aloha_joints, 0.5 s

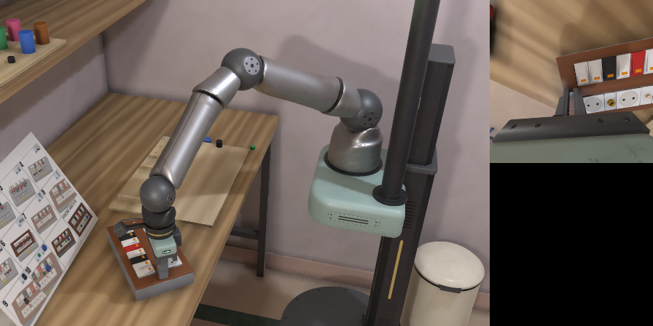R joints -31 60 35 76 -38 55 -141, 432 491 56, 0 0 -100, 57 -82 1, 7. Torso joints 529. Base. Camera 22 1431 996, 19 -83 -53, -97 -24 2
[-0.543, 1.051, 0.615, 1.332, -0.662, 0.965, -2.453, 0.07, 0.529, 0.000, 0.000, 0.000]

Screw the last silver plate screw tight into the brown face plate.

[-0.672, 0.994, 0.384, 1.331, -0.415, 0.900, -1.444, 0.00, 0.529, 0.000, 0.000, 0.000]
